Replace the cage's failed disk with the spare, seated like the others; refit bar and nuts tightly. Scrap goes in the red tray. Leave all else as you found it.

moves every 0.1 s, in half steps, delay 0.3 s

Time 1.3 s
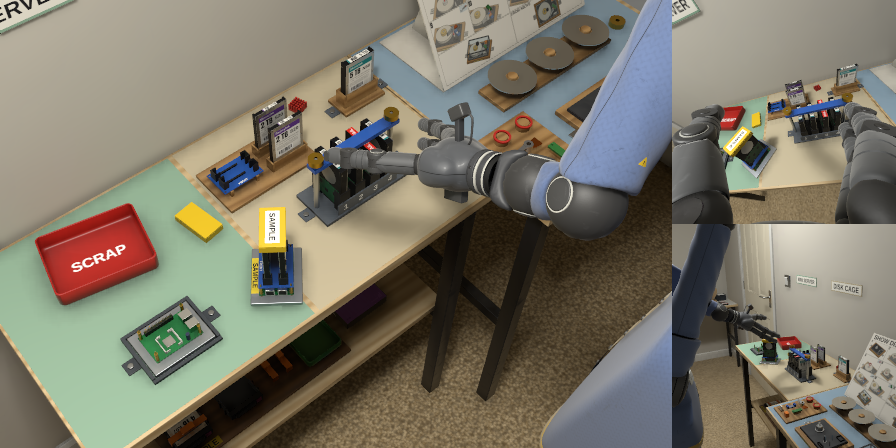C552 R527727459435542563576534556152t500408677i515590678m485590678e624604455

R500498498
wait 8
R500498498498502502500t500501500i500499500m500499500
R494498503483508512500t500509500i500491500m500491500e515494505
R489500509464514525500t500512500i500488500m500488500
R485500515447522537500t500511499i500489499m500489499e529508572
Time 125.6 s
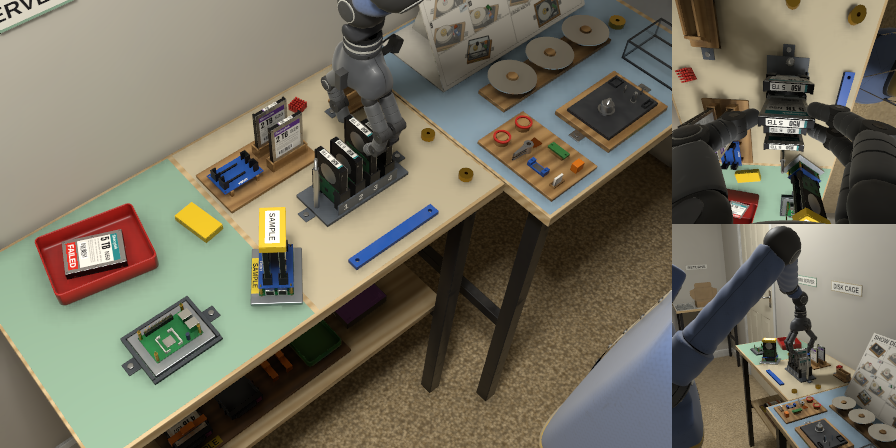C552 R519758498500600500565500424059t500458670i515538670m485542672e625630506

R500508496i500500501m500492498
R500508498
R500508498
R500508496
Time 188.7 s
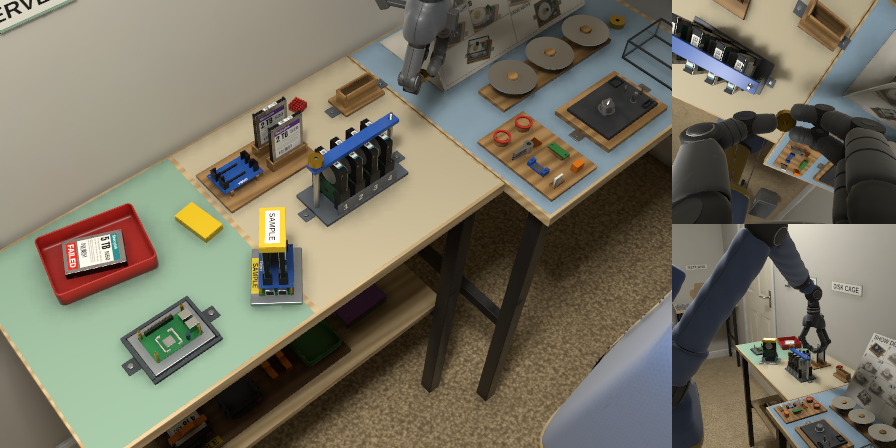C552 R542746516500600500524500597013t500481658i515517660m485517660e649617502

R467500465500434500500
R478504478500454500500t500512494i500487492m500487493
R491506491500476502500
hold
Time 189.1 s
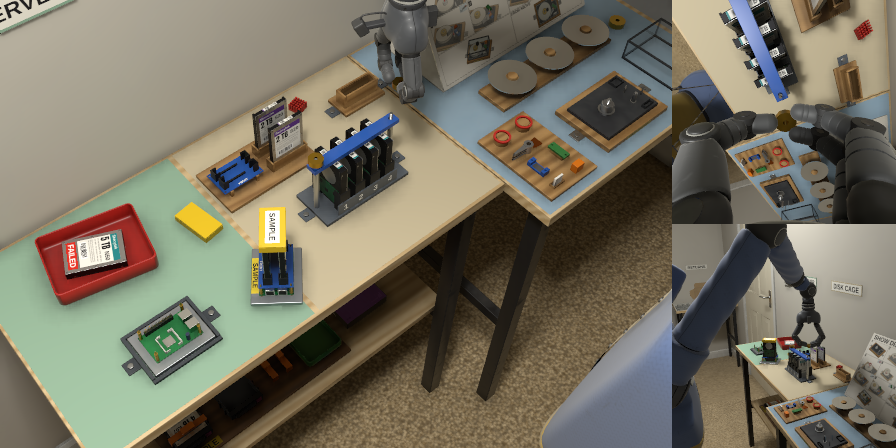C552 R534745509501600500465500594013t500481658i515517660m485517660e641616497

hold
hold
hold
hold
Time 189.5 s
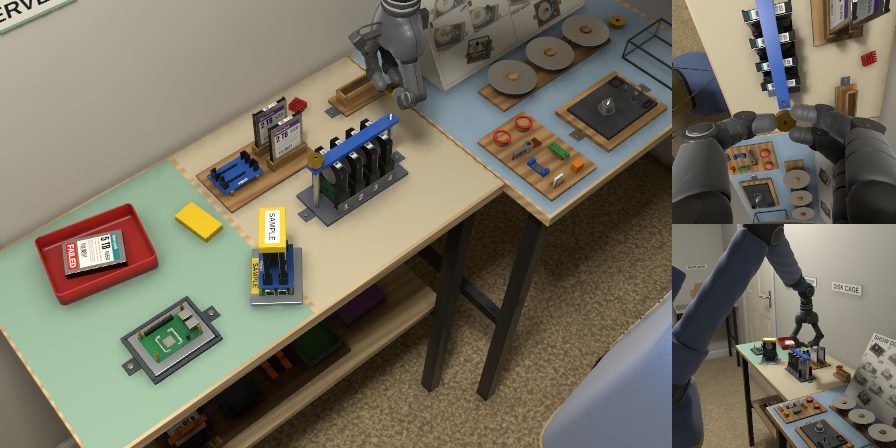C552 R533746508500600500455500589013t500481658i515517660m485517660e640616497

hold
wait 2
R500518496500496500500
R500538496
R500544498500496498500
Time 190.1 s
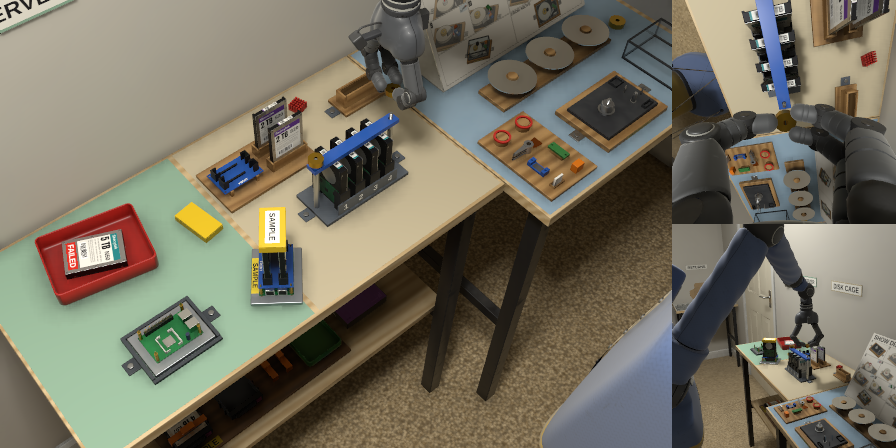C552 R533746508500600500455500590013t500481658i515517660m485517660e640616497

R498534498
R500518496
hold
hold
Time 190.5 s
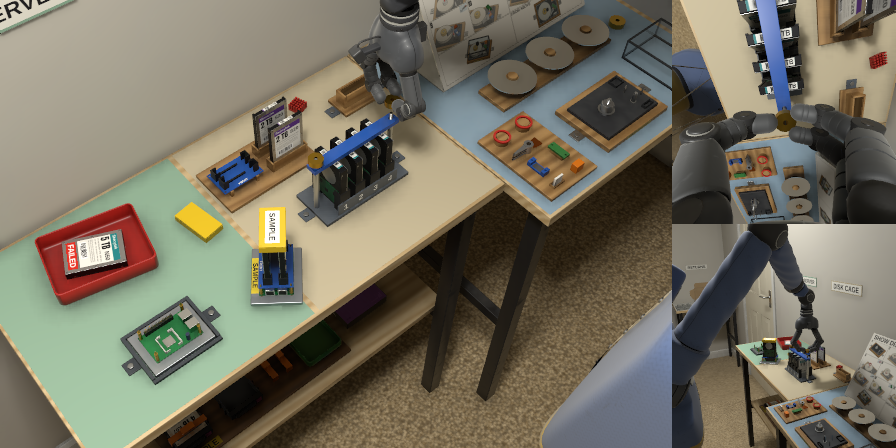C552 R533754508500600499453501588013t500481658i515517660m485517660e637619499

hold
hold
R500504498
R500508498
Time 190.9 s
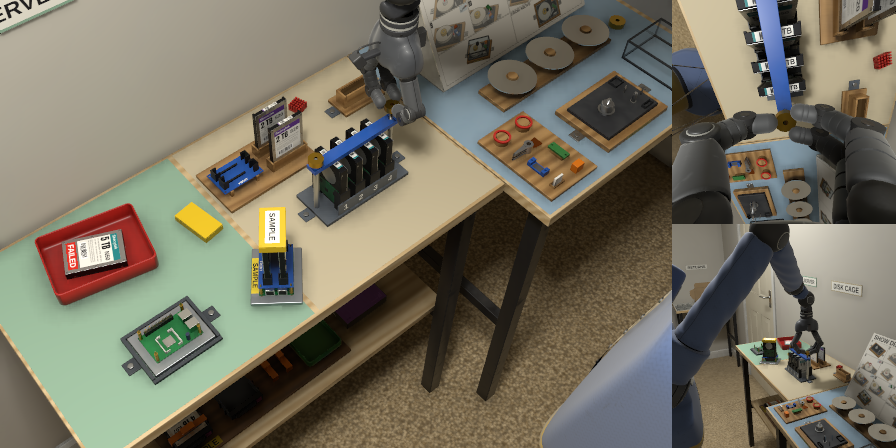C552 R533755508500600500453501588013t500481658i515517660m485517660e637620500

R500510498
R500508498i500486491m500487492
R500508498
R500506498
R500504498
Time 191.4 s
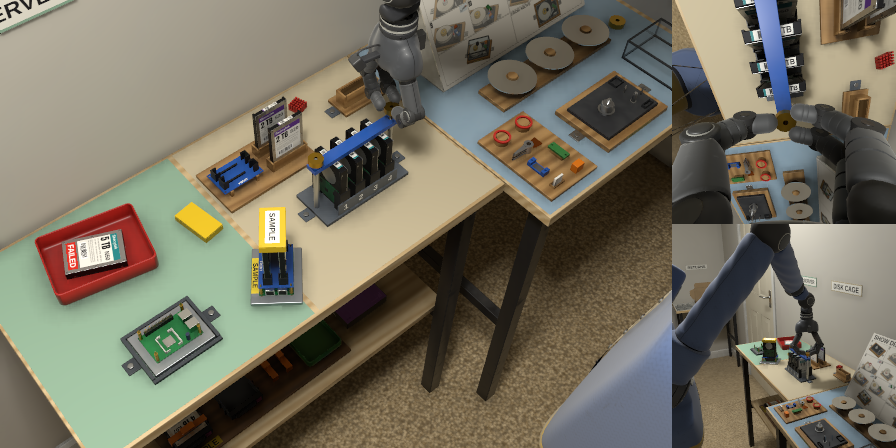C552 R533757508500600499453501588013t500481658i515517660m485517660e636621501

hold
Rt500514493i500485491m500486493
hold
R500498498500520500500t500513494i500487492m500488493e503520528
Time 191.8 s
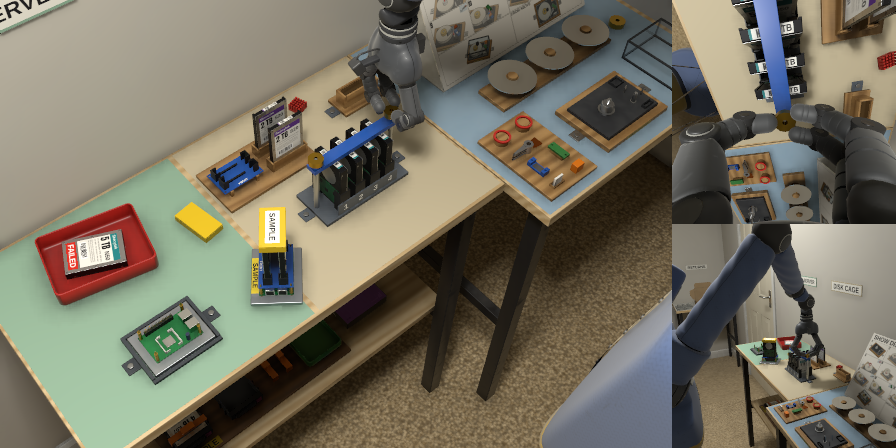C552 R533759508500600500453500588014t500480658i515516660m485517660e636621501

R500498496500560500500t500511495i500488493m500489494e507540556
R500500498500592502500t500509496i500489493m500490495
R500500498500602500500t500508497i500490494m500491495
R500498496500602500500
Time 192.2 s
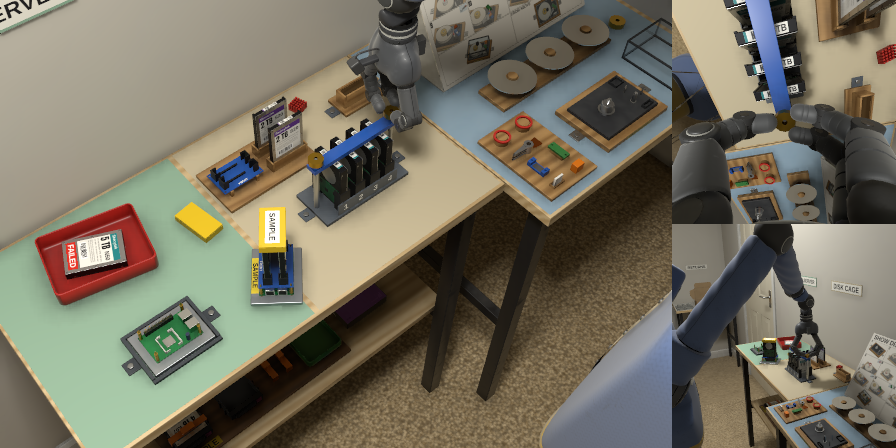C552 R533759508500600500471500596014t500480659i515516660m485517660e637624506

R498500496500602500500i500491494m500492496
R500500498498602502500e501534536
R500498498498602502500
R500500498500602500500
